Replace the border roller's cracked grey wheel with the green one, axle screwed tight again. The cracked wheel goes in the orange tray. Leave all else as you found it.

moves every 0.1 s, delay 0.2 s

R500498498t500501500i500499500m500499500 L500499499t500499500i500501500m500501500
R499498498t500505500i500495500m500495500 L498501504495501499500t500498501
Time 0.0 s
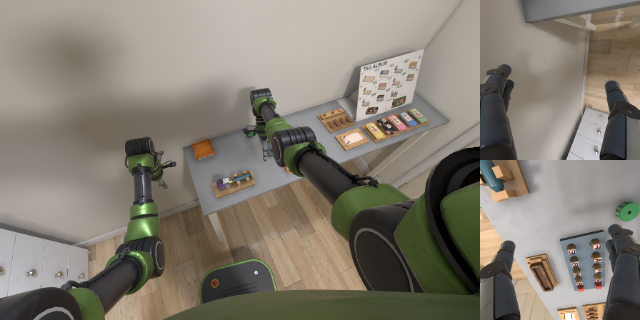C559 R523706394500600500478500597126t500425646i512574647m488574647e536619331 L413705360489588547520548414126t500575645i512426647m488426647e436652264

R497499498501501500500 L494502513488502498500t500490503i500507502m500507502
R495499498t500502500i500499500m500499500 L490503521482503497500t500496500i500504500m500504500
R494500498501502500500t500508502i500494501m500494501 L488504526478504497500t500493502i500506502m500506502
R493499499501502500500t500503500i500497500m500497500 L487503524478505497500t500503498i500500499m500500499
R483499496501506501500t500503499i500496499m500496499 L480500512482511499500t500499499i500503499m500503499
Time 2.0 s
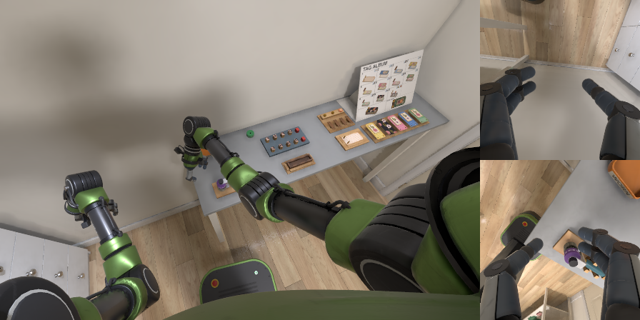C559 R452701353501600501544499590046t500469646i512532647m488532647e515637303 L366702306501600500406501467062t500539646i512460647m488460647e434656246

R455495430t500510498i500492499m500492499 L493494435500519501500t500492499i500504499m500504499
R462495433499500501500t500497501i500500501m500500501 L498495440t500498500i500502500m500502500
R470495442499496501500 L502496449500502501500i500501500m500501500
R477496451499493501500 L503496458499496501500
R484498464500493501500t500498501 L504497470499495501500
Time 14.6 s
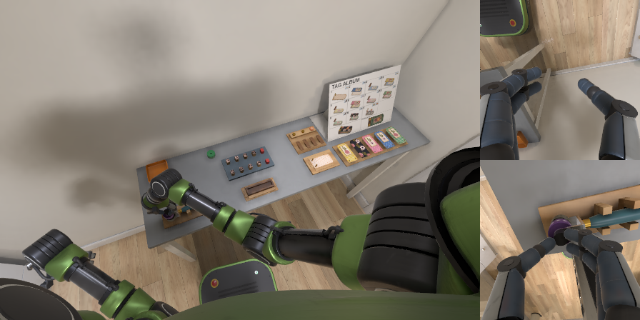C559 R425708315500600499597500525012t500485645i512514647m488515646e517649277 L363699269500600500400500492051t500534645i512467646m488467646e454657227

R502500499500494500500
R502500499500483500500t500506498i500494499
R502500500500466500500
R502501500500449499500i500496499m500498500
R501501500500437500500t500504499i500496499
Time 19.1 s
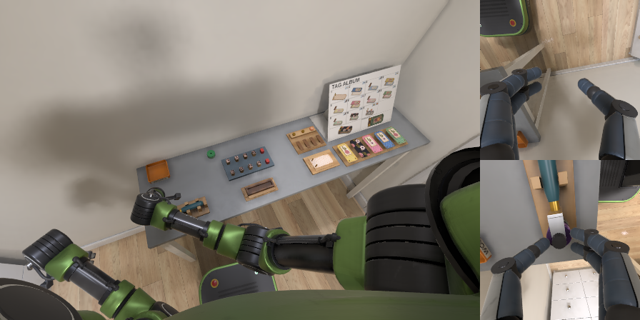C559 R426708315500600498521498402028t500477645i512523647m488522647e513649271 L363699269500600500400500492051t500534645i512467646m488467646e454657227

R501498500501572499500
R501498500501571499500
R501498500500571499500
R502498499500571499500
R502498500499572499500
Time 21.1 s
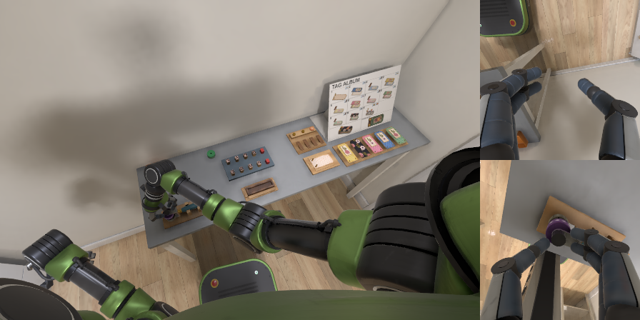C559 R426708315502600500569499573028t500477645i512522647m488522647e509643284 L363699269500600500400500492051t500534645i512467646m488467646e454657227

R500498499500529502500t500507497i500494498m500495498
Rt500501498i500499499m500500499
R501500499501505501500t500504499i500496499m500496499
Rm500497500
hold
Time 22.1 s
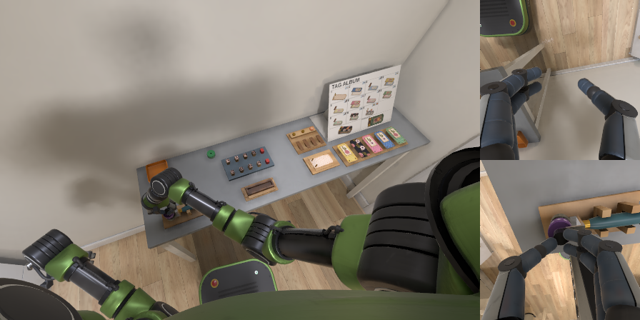C559 R425707315500600500594500534008t500488643i512513646m488511645e517649278 L363699269500600500400500492051t500534645i512467646m488467646e454657227

R501500499500433500500i500496499
R500500499499429500500
R500501499499428500500t500503499i500495498m500497499
R500501499499428499500t500504499i500494498
R501501499499428499500m500496498
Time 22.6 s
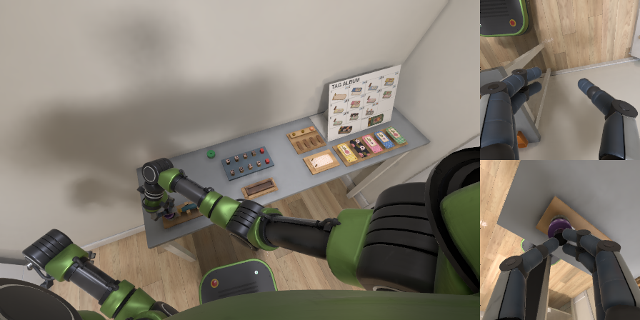C559 R425707316500600501538499593004t500490643i512512646m488510645e506642285 L363699269500600500400500492051t500534645i512467646m488467646e454657227

R502501498499429499500t500505498i500493497m500495498
R502501498499429499500
R502501498500428499500t500507498i500492497m500494498
R502501498500428499500
R502501498500428499500t500508497i500491497m500493497
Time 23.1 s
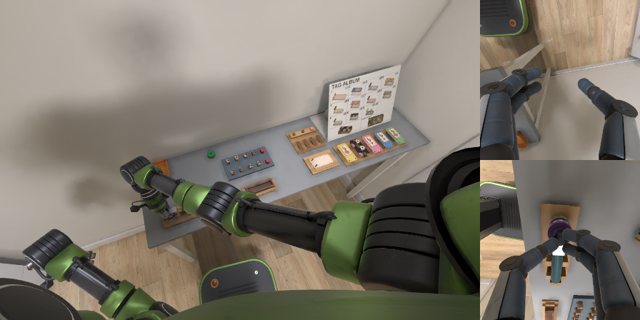C559 R425707316499600500441499581004t500490643i512512646m488510645e489626291 L363699269500600500400500492051t500534645i512467646m488467646e454657227

R502501499500428499500t500509496i500490496m500492496
R502501499501427499500
R502501499501428500500t500511495i500489495m500491496
R502501499501428500500
R502501499501428500500t500513494i500488495m500490495
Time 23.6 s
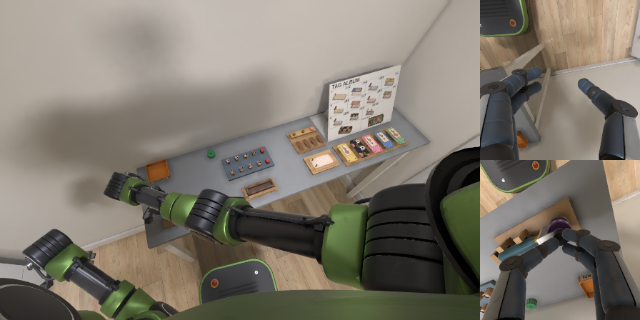C559 R425707316499600499400499491004t500490643i512512646m488510645e484623285 L363699269500600500400500492051t500534645i512467646m488467646e454657227

R503501499502428500500
R503501499502428500500t500514493i500486494m500489494
R503501499502428500500
R503501500502427500500
R503501500502427500500
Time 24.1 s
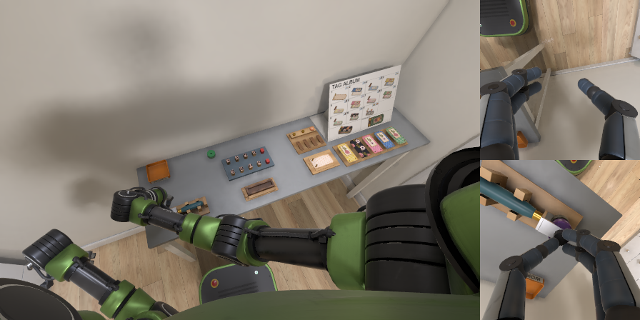C559 R425707316499600498456498410004t500490643i512512646m488510645e498639275 L363699269500600500400500492051t500534645i512467646m488467646e454657227

R503501500501428501500
R502501500501430501500
R501500501501440502500
R501500501501453502500
R501499501501471502500t500508496i500492496m500494497
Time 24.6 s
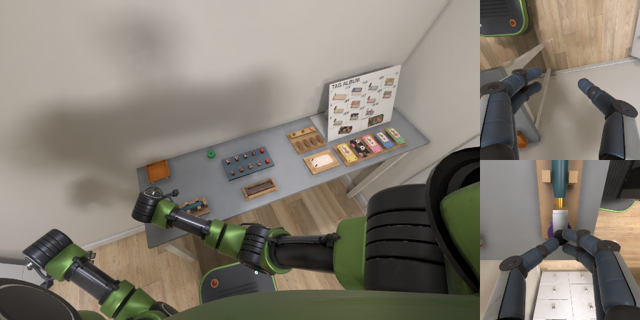C559 R425707315501600498546498411004t500490643i512512646m488510645e514649271 L363699269500600500400500492051t500534645i512467646m488467646e454657227

R501498500501485501500t500496500i500502499m500504500
R501497500t500488503i500510501m500511502
R501497500500498501500t500486503i500511501m500513502
Rt500490503
R502498499t500496501
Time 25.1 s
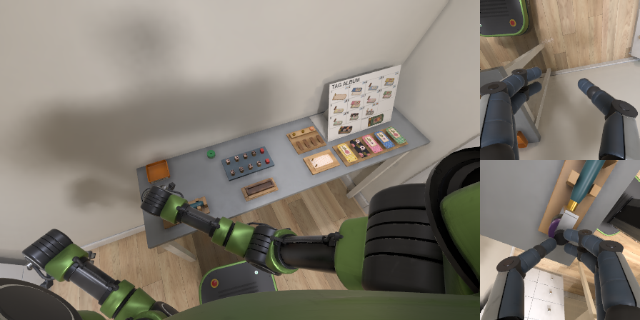C559 R425707316500600500579500439015t500484644i512516646m488515646e518651271 L363699269500600500400500492051t500534645i512467646m488467646e454657227

Rm500501500
R501499499
hold
hold
R502501499500512500500
R503503499500527500500
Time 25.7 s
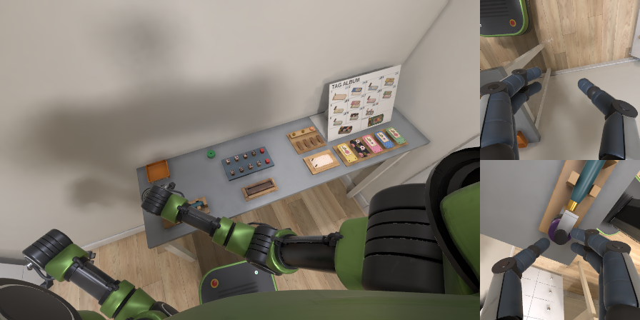C559 R425706316500600500579500439028t500477646i512522646m488522647e519651271 L363699269500600500400500492051t500534645i512467646m488467646e454657227

R504504499500546499500
R503502500500561500500
R501499500501570500500
R500498501502575500500
R500498500502576499500
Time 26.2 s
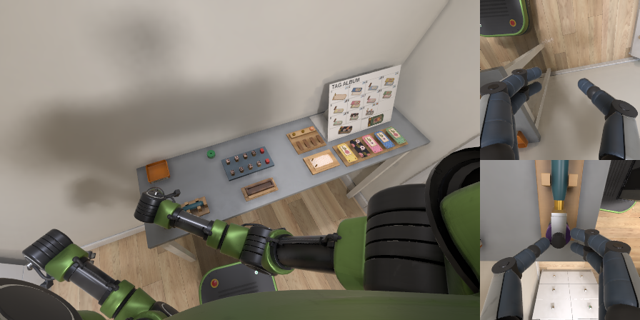C559 R426708315500600498547498412028t500477646i512523646m488522647e515649271 L363699269500600500400500492051t500534645i512467646m488467646e454657227

R500498500501577499500
R501498500501576499500
R501498500500576499500
R502498500500576499500
R502498499499576499500
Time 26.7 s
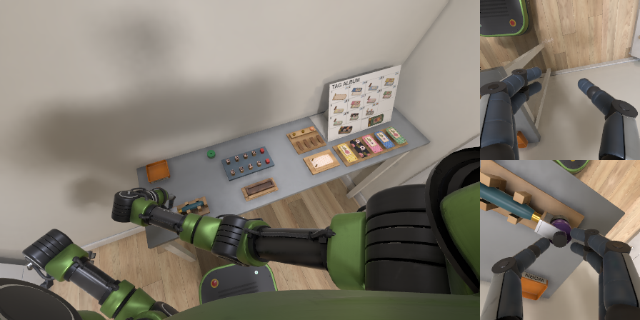C559 R426708316499600500435499424028t500477646i512523646m488522647e498639275 L363699269500600500400500492051t500534645i512467646m488467646e454657227

R503497499499576499500
R503497499499576499500
R503497499498576499500
R503498499498577500500
R502498498498577500500
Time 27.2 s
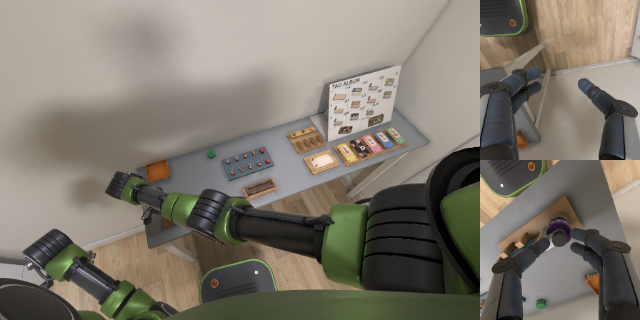C559 R426708316499600502403499523028t500477646i512523646m488522647e484624286 L363699269500600500400500492051t500534645i512467646m488467646e454657227

R502499498498577501500
R502499498498576501500
R502499498499576501500
R501498498499576501500
R501499498499577502500
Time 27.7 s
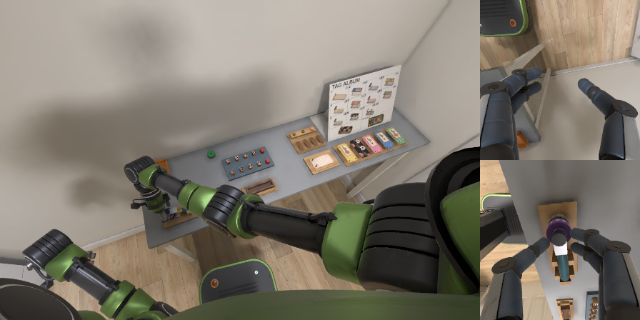C559 R426708316501600502476499597028t500477646i512523646m488522647e493629290 L363699269500600500400500492051t500534645i512467646m488467646e454657226

R501499498499577502500
R501499498499575503500t500505500i500497501m500496500
R500498498500564503500t500511500i500489501m500489500
R500498498500550503500t500506500i500489500
R500498499500531502500t500499500i500494500m500494500
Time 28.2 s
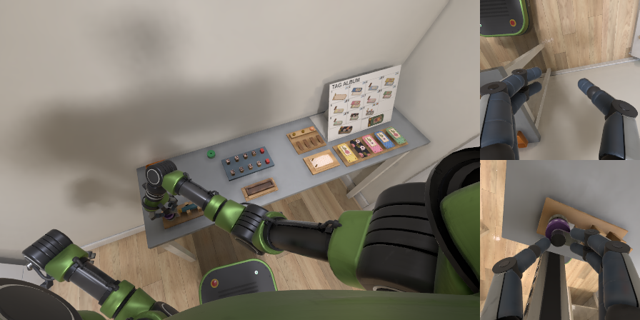C559 R426708316502600500575499566025t500479646i512522647m488520647e510644283 L363699269500600500400500492051t500534645i512467646m488467646e454657227

Rt500505498i500497498m500498499
R500499500t500514494i500492496m500494496
Rt500516494i500490496m500492496
Rt500507498i500495499m500497499
R501500499501498500500t500503499i500497499
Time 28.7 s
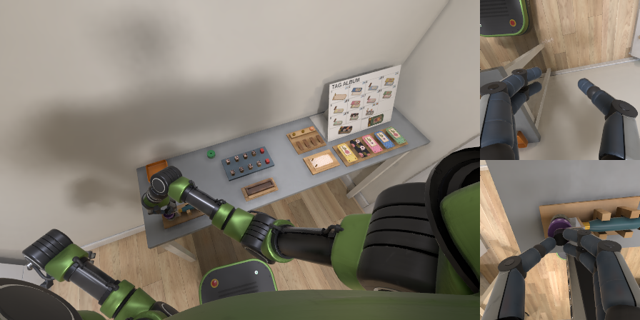C559 R425707316500600499593500536005t500489643i512512645m488510645e516649278 L363699269500600500400500492051t500534645i512467646m488467646e454657227

R501501499501488500500t500504498i500496498
R501501499500474500500t500505498i500495498m500497499
R501501499500455500500t500506498m500496498
R501501499500439500500i500494498
R501501499500429500500t500507497i500493497m500495497
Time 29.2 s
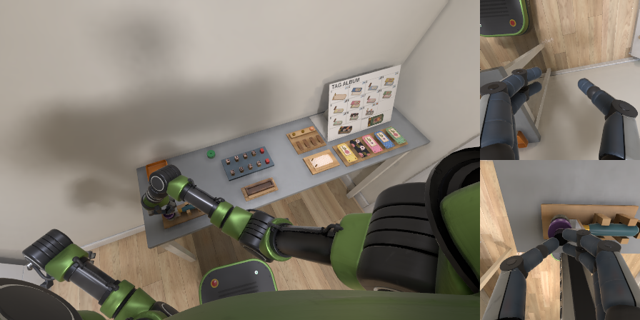C559 R425707316500600500586500551004t500490643i512512646m488510645e515648279 L363699269500600500400500492051t500534645i512467646m488467646e454657227

R500501499499425500500t500508497i500492497m500494498
R500501499499423500500
R501501499499423499500t500509496i500491496m500492497
R501501499499423499500
R500501498499423499500t500510495i500489495m500491496
